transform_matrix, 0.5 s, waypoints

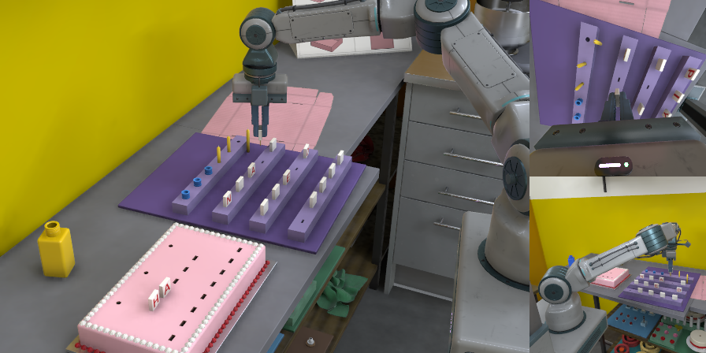R 602 -308 116, -1 0 -100, -97 -24 0, 7. Base. Camera 218 1014 804, 24 -83 -50, -96 -27 0
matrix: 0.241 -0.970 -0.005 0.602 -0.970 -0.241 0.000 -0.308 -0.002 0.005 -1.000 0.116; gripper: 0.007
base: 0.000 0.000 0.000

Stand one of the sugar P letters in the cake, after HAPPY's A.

matrix: 0.824 -0.566 -0.002 0.605 -0.566 -0.824 -0.002 -0.271 0.000 0.003 -1.000 0.145; gripper: 0.004
